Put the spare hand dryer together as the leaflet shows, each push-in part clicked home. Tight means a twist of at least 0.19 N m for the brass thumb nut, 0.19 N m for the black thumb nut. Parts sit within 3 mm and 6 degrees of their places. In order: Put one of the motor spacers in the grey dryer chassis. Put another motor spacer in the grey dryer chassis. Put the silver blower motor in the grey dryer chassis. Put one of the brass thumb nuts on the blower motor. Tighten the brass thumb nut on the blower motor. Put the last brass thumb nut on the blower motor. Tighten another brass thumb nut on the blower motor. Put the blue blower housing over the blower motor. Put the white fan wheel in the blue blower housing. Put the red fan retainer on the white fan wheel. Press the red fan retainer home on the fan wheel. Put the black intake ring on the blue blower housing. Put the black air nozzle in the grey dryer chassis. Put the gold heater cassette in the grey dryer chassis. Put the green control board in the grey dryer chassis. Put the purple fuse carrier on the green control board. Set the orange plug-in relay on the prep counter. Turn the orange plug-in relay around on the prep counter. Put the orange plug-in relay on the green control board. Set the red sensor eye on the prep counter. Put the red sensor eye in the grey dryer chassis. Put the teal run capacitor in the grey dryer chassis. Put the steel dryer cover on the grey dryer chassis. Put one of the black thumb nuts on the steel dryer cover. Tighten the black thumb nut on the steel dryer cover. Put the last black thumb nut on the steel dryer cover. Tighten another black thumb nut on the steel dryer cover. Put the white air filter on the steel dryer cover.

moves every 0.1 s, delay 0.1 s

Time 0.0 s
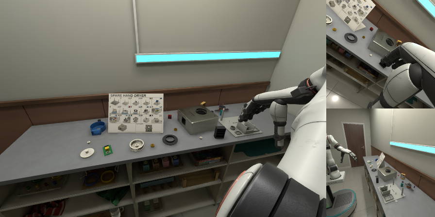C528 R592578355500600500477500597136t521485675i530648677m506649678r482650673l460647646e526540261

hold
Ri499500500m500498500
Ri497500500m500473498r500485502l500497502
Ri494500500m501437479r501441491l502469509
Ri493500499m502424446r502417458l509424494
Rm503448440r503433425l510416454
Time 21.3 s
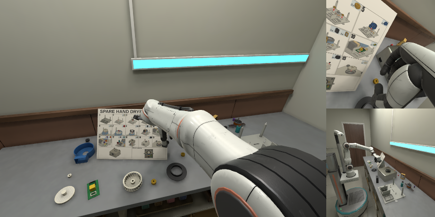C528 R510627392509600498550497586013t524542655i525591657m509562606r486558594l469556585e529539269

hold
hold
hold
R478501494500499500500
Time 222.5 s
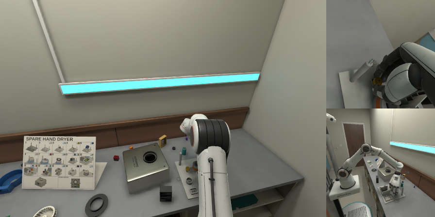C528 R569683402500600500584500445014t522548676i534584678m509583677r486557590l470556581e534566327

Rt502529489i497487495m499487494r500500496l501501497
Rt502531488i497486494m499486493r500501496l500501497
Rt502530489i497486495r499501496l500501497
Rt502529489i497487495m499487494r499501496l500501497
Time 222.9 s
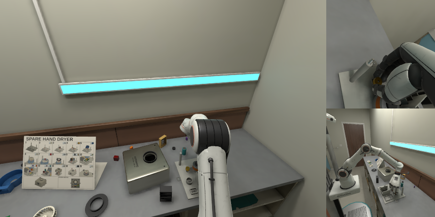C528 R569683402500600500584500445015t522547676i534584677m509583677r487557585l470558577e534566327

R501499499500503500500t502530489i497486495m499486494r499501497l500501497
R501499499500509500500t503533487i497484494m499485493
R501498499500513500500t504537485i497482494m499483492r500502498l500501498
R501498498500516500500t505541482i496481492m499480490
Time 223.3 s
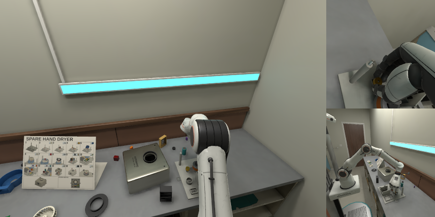C528 R569683402500600500580500440015t521547676i534584677m509583678r486558581l469559573e534567328

R501499498500517500500r500502499
R501499498500518500500i496482493r499502499
R500498498500516500500t509541482
R500498498500513500500
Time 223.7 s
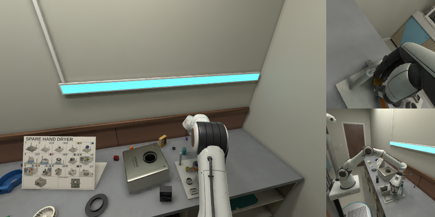C528 R570683402500600500563500422014t517548676i534582677m509584678r486560579l469560572e536572333

R500498498500510501500
Rt513540483
hold
hold
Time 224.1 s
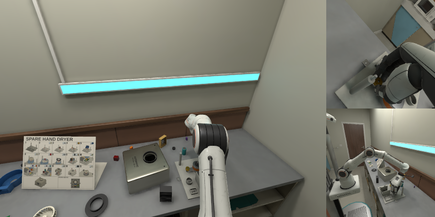C528 R569683402500600500552500414013t515549675i534582677m509583678r485561579l469560572e538575335

R501498498501505500500t514541483
R501498498501509500500
R501498498500512500500t515541482
R500498498500513500500
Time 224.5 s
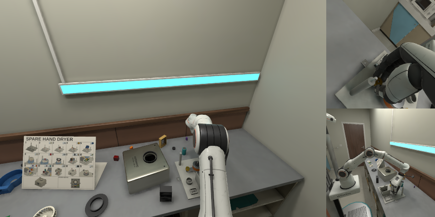C528 R569683402500600500545500411012t515549675i534582677m509583678r485561579l469560572e539577336

R500498498500512500500t518541482
R500498498500509500500
Rt519541482i495482492m499479489
hold
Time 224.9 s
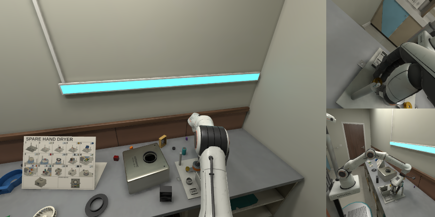C528 R569683402501600500533499405012t514549675i535582677m509583677r485561579l469560572e540579337

R502498499501502501500t520541482i495480492
hold
hold
R502498500500504499500t521542481
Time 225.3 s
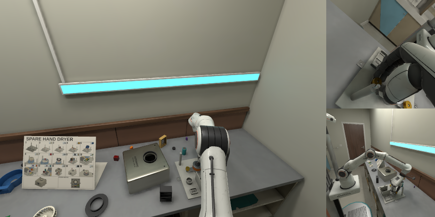C528 R569683402500600500531500405013t515548675i533584677m511582677r485561579l469560572e541579337

R502498500500508499500
hold
hold
Rt517532488i497483494m497485493
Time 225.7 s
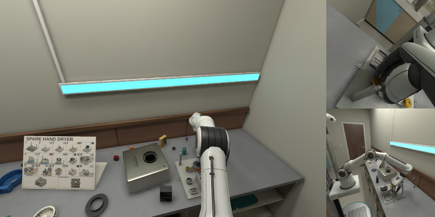C528 R569683402500600499525499403013t516549675i533584678m511582677r485561579l469560572e542580338

Rt505511497i499494498m499497499
Rt499499500i499500500m501503501
Rt500499500i499501500m501504501
R503499500501501500500t501498500i500501500m501504501
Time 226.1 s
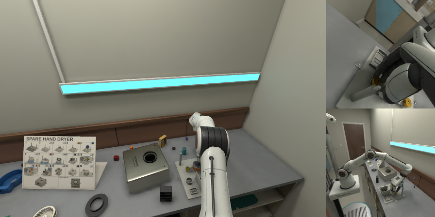C528 R569683402500600499525499403014t515547676i534586678m509581677r485561579l469560572e542580338

R503499500t501498499i500502499m501503500
Rt502496500i500505500m501506500r500499502l500499502
Rt505496501i500504500m500506500
Rt505498501m499506500r500497508l501497507
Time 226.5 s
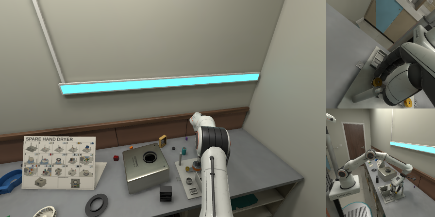C528 R569683402500600500524500403023t515544675i533589678m511587677r485560580l469560572e542580338

Rm498502500r500498506l502496506
Rm499499500l501498507
Rt501501500r500500503l500500504
Rr500500503l500501504
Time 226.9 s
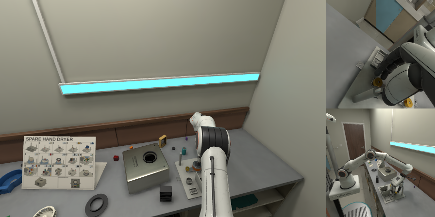C528 R570683402500600500524500403028t520542676i533591678m509591677r486558587l469556581e542580338

R500498499r500500503
R500492499r500500503l501500502
R500483499r500500503
R499471498l501499501
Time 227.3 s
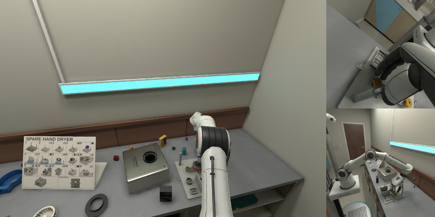C528 R570682402500600500524500403027t521542676i533591678m509590677r486558591l469556584e542580338

R496460498500498500500r500499502
R489453497499495500500
R481452496499492499500
R471459494499487499500
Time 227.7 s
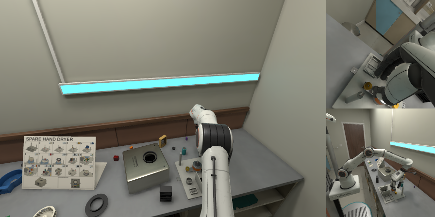C528 R567666401500600500528500404027t521542676i533591678m509590677r486557594l470555585e540573333

R463468492498483499500
R459480490498482499500
R460489490498482499500
R460494491498481499500
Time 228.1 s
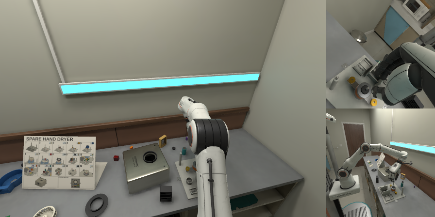C528 R553652399501600499549499413027t521542676i533591678m509590677r486557594l470555585e531564325

R460497491498481500500
R459499491498481500500
R460500491498482500500
R461500491498482500500
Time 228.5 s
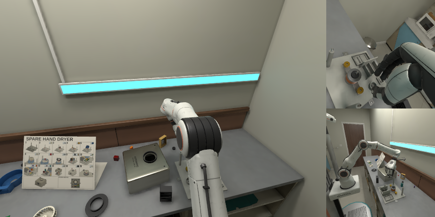C528 R535650395503600497572496431027t521542676i533591678m509590677r486557594l470555585e522558318

R461500491498482500500
R460499491499482501500
R462499491499482501500
R469498492499485501500
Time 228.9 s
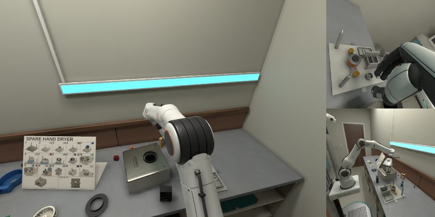C528 R516650391504600496590494457027t521542676i533591678m509590677r486557594l470555585e513555311

R477499494499489501500
R489499497499494501500
R498499499
hold
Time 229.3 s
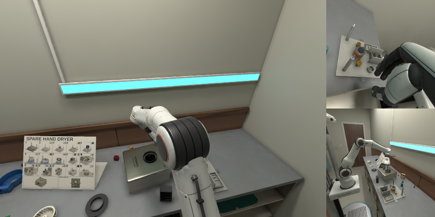C528 R507650389505600495595494470027t521542676i533591678m509590677r486557594l470555585e511554309

hold
hold
hold
hold
R502499499
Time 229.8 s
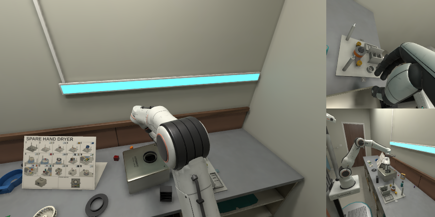C528 R507650389504600495595494470027t521542676i533591678m509590677r486557594l470555585e511554309

hold
hold
hold
hold
B500504500
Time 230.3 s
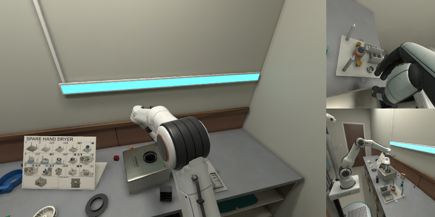C528 R507650389504600495595494470027t521542676i533591678m509590677r486557594l470555585e511554309

B500510500
B501516500
B501523500
B501529500
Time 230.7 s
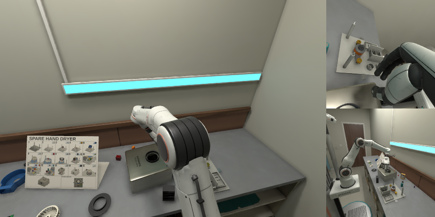C528 R507650389504600495595494470027t521542676i533591678m509590677r486557594l470555585e512554309

B501535501
B501540501
B501546500
B501551500
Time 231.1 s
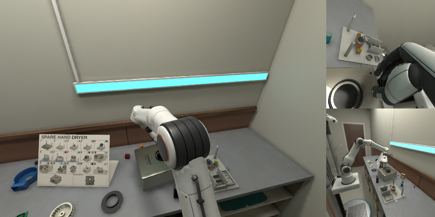C528 R507650389504600495595494470027t521542676i533591678m509590677r486557594l470555585e513554309

B502555501
B502559501
B502563501
B502566501
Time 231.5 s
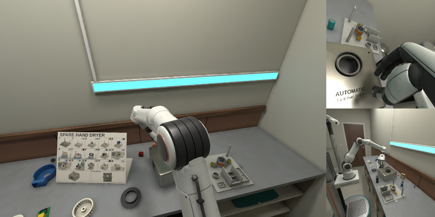C528 R507650389504600495595494470027t521542676i533591678m509590677r486557594l470555585e511554309

B502569501
B502571500
B502571500
B502571501
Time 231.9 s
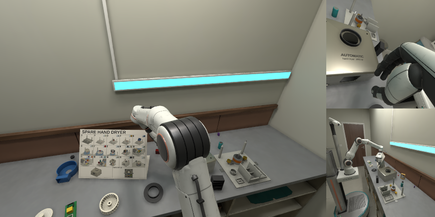C528 R507650389504600495595494470027t521542676i533591678m509590677r486557594l470555585e511554309

B502571501
B502570501
B502569501
B502568501
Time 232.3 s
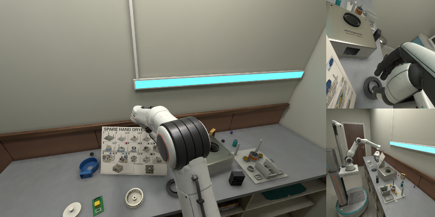C528 R507650389504600495595494470027t521542676i533591678m509590677r486557594l470555585e511554309

B502565501
B502563501
B502559500
B501554500
